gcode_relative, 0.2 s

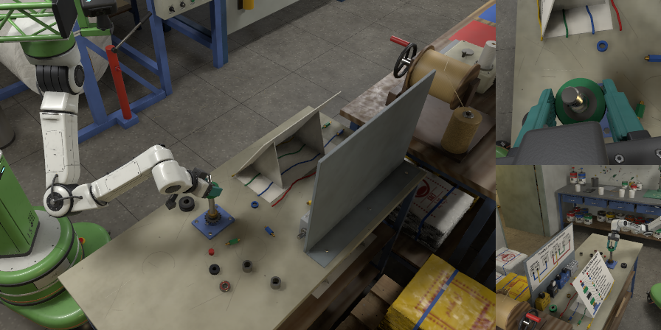R 751 -205 186, 48 47 -74, 70 -72 0, 55. Base. Camera 792 -1134 1231, 6 70 -72, 100 -8 0

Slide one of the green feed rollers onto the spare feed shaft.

G91 G1 X0.4 Y0.1 Z-18.5 A0.0 B0.0 C0.0 S44.9
